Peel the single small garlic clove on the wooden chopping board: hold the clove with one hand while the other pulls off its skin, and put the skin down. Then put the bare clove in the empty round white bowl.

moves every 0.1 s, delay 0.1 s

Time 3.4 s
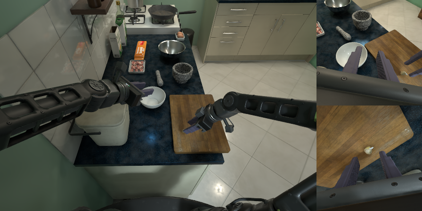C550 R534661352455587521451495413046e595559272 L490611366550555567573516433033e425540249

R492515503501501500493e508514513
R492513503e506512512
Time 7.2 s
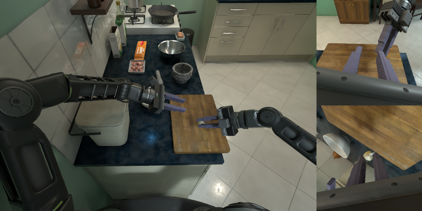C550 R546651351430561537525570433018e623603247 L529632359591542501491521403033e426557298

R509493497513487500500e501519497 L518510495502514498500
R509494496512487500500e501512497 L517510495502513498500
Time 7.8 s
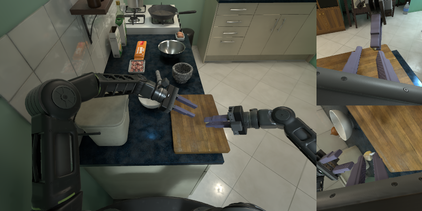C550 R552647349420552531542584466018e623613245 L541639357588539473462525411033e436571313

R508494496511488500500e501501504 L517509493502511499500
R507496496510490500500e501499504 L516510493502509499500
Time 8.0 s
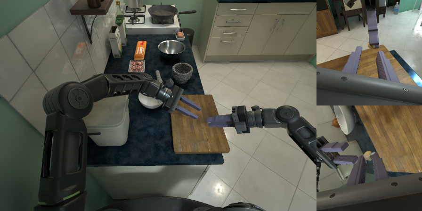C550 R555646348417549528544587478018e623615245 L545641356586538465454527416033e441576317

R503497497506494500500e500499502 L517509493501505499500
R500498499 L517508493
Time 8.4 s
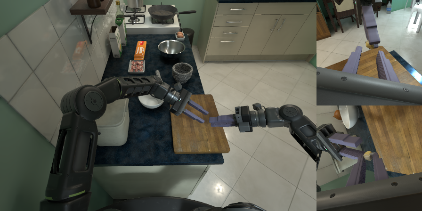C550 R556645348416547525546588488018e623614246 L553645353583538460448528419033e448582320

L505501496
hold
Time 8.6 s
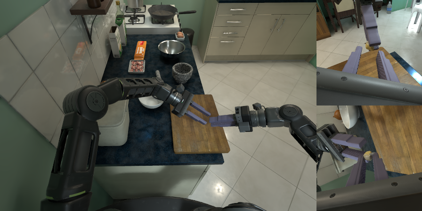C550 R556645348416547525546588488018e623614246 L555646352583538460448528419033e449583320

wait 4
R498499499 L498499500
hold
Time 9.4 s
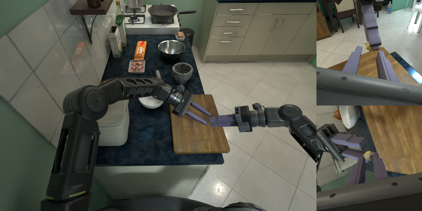C550 R556645348416547525546588488018e623614246 L554646352584538460449528419033e449583320

L503500497500501499500
L506502495500502498500
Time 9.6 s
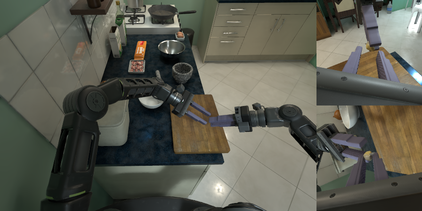C550 R556645348416547525546588488018e623614246 L555646352584538460449528419033e449583320

L506502495500501498500
L504502496
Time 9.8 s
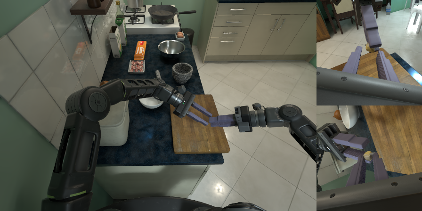C550 R556645348416547525546588488018e623614246 L556647351584536459448529420033e450584321

L502500497
hold
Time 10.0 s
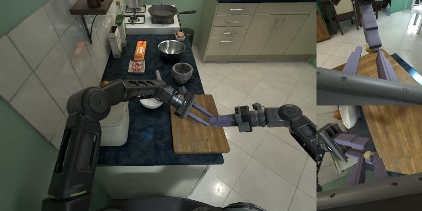C550 R556645348416547525546588488018e623614246 L557648350584536459448529420033e451584321

L499499499
L499500499500500500492
hold
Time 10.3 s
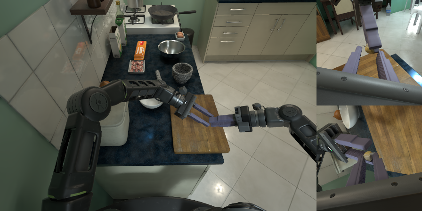C550 R556645348416547525546588488018e623614246 L557647350584536459448529420033e451584321

L499499499
hold
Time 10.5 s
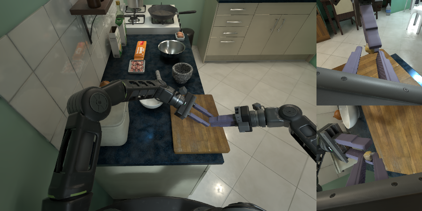C550 R556645348416547525546588488018e623614246 L557648350584536459448529420033e451585321

hold
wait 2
L499499499500500500492
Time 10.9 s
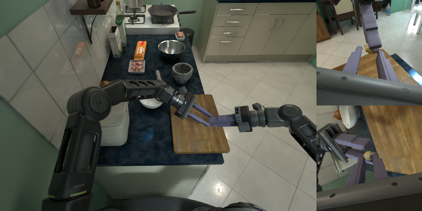C550 R556645348416547525546588488018e623614246 L557648350584536459448529420029e451584321

L499499499500500500492
L499499499500500500492
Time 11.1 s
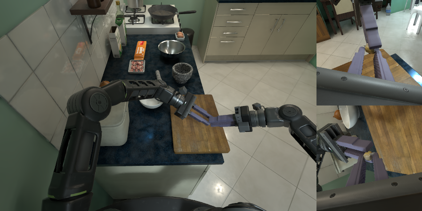C550 R556645348416547525546588488018e623614246 L557647350584536459448529420021e451584321

hold
hold
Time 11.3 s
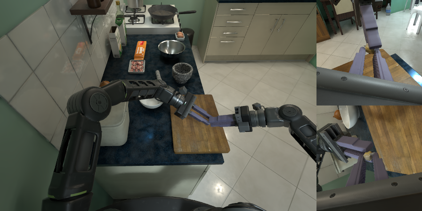C550 R556645348416547525546588488018e623614246 L557647350584536459448529420019e451584321

L499499499500500500492
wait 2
R501497498e500495498
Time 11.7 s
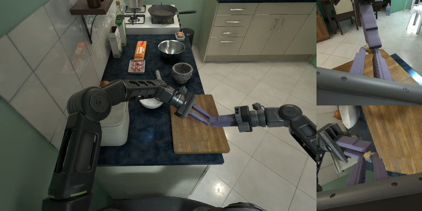C550 R556645348416547525546588488018e623614246 L557647350584536458448528420018e451584321

R504495496e500491495
R507493493e499485494
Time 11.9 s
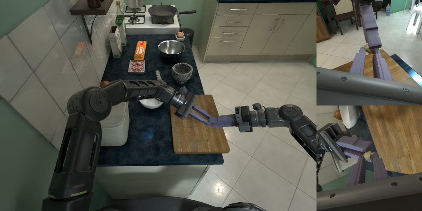C550 R556645347416547525546588488018e623614246 L557648350584536459448528420018e451585321

R509492491
R510491490
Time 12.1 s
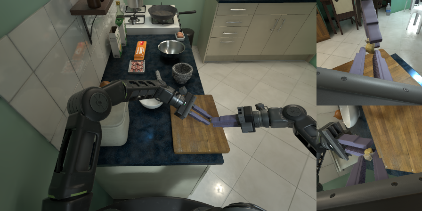C550 R559642345416547526546588488018e623608243 L557647350584536459448528419018e451584321

R509491491
R505495494
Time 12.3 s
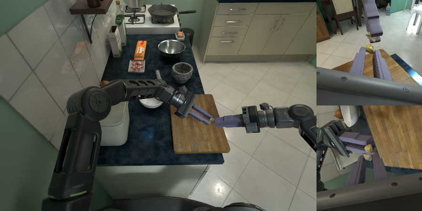C550 R561641344416547526546588488018e623608242 L557647350584536459448528420018e451584321

hold
hold
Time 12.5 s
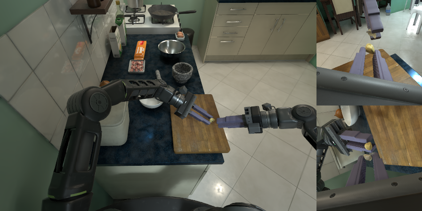C550 R562640343416547525546588488018e623608241 L557647350584536459448528420018e451584321

hold
R498505502501500493500 L490498505503498504500
R496510504501500486500 L481497512506496508500
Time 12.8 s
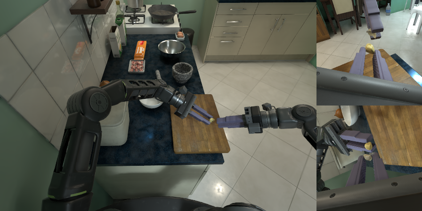C550 R562640343416547525546588488018e623608241 L557647350584536459448528420018e451584321

R494512505501501484500 L475496516508496512500
R495512506502501483500 L472498519509495514500
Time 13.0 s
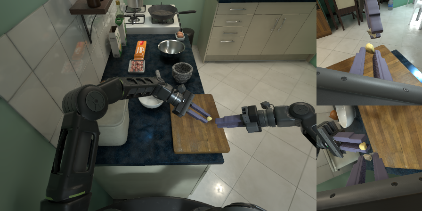C550 R561643344421555525554583488018e622603242 L553646353583542463449529419018e449580319

R496512505502500483500 L471498520509494515500
R496512505501500483500 L470498520510494515500
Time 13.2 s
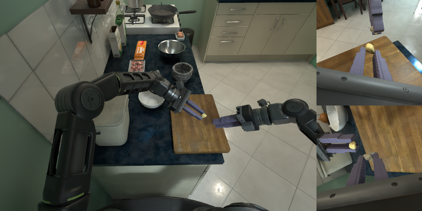C550 R560646346428565526564576489018e621597244 L548646358579553469449529419018e449574316

R496513505501501483500e492473510 L470498520510494515500
R496512505502501483500e489472513 L470499521509494515500
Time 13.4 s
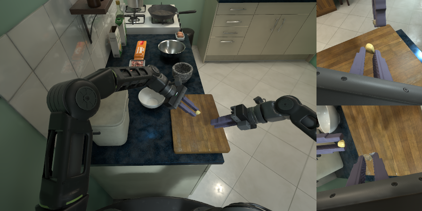C550 R559649347437573527573567489018e619590246 L541646362574564477449530419018e448569313

R496512506502501483500 L470499520509494515500
R496512506501501483500 L469500521510494515500
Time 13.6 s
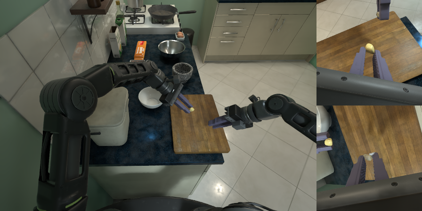C550 R559652348447580528581557489018e617585249 L535646367567573485450530419018e449565310

R496511505501500483500 L469500520510494515500
R497511505502500483500 L469500520510494515500
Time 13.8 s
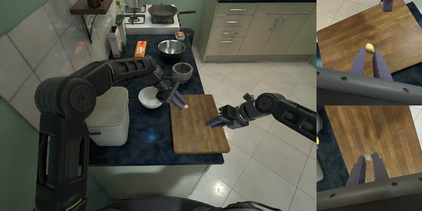C550 R558655350458586528588546489018e614577253 L528646372559581494450530419018e450562307

R497511505502501483500 L469500521509494515500
R497510505501500484500 L469501520509494515500
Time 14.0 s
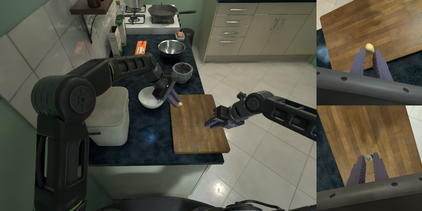C550 R557658351470591529593534489018e609570257 L522646377550587503450531419018e451559304

R497510505501500483500 L469502521510494515500
R498510504502501483500 L469502520510494515500
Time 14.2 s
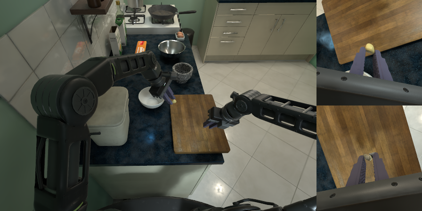C550 R557660353481594529597523490018e603563262 L515647382539591511451531419018e454558302

R498510503502501486500 L468502520510494515500
R498512503501500490500e499508522 L468503520509494515500
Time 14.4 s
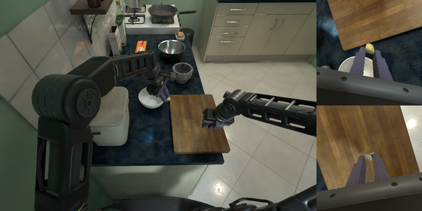C550 R557663354494595530599510489018e597559267 L508647387528594520451532419018e456556300

R499513502500500494500e510517518 L468504520509494515500
R499513501e513519513 L470504519510494514500
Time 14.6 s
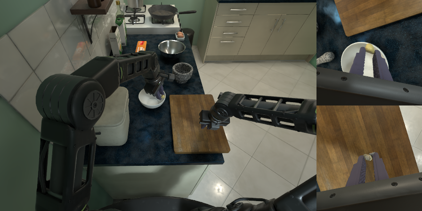C550 R557665355502595531599502489018e596560272 L502648392517595528451533419018e459556299

R499509499e511515507 L475503515508495512500
R499505498500500500510e508510504 L481501511506496509500
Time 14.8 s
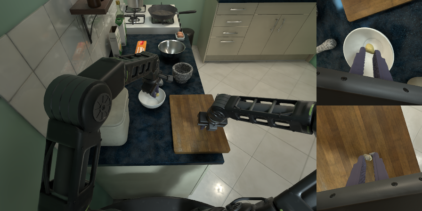C550 R556669355503595531599500489018e599564275 L495649397506593535451533419018e463556298

Re504506502 L489501506503498505500
L496500501
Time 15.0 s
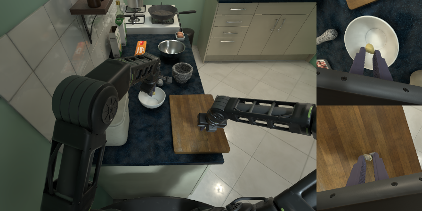C550 R556670355503595531599500489018e601566275 L491649400498592540451534419018e466557298

hold
hold
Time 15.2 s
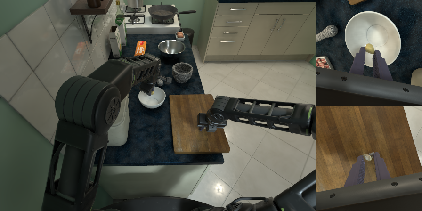C550 R556670355503595531599500489026e601567275 L490649400496591540451534419018e466557298

hold
hold
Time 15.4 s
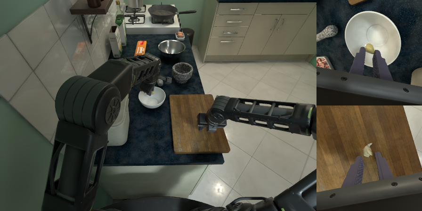C550 R556670355503595531599500489028e601567275 L490649400496591540451534419018e466557298

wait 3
L499500498
hold
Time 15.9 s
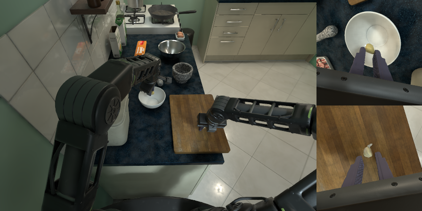C550 R556670355503595531599500489028e601567275 L490649400497592540451533419018e466557298

L499500499
hold
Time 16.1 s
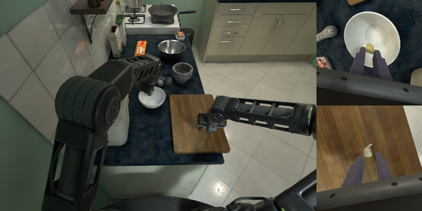C550 R556670355503595531599500489028e601567275 L490650400497592540451533419018e466557298

hold
R499491498 L499507501
R499483496501500500504 L498516503
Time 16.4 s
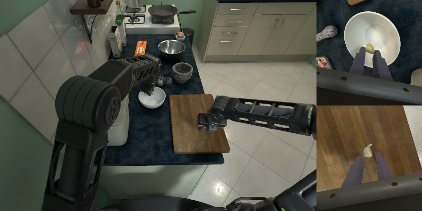C550 R556670355503595531599500489028e601567275 L490650400497592540451534420018e466557298

R499479493 L498524505501500500500
R499476490500500500516 L498528506
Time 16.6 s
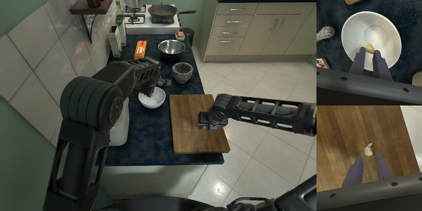C550 R556665354503595531599500489028e600564273 L490655401496592540451533419018e467559299

R498473485 L498528505
R498472480500500500526 L498524504
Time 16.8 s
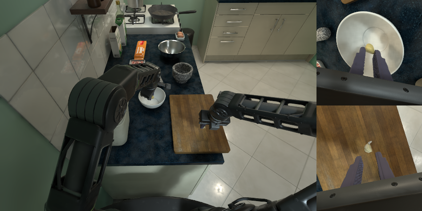C550 R556660352503595531599500489034e598561269 L489662403496591540451533420018e468561302

R498473477e498490471 L498518503
R498475478499500500512e509502476 L499513502
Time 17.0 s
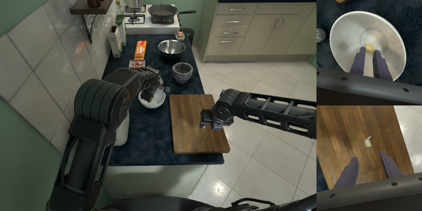C550 R555652346503595532599500489056e596556259 L489668404496591541451534420018e470565305

R498480483 L499509501
R498486489 L499504501500500500511
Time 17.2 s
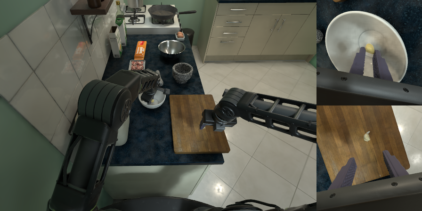C550 R555649343503595531599500489060e597557256 L489670404496591541451534420018e470566306

R499493494500500500500 L500501500
hold
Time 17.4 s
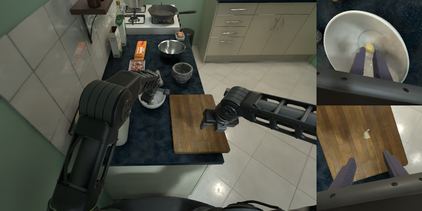C550 R555646341503595531599500489060e599558254 L489670405496591540451534420018e470567306

hold
hold
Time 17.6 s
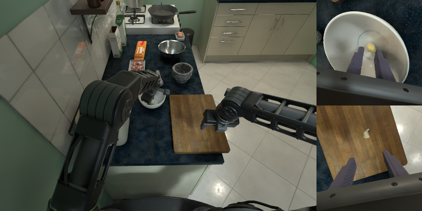C550 R555647341503595531599500489060e599558253 L489671405496591540451534420029e470567306

hold
hold
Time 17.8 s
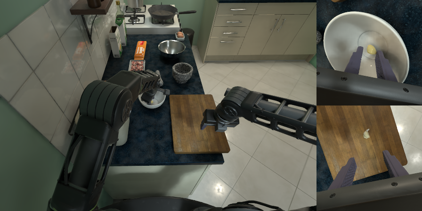C550 R555646341503595531599500489060e599558253 L489671405496591540451534420029e470567306

hold
hold
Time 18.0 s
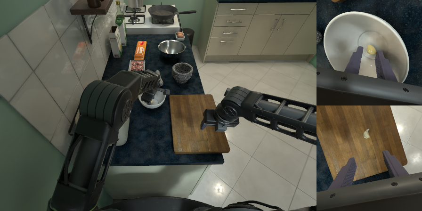C550 R555646341503595531599500489060e599558253 L489671405496591540451534420029e470567306

hold
L499498499
hold
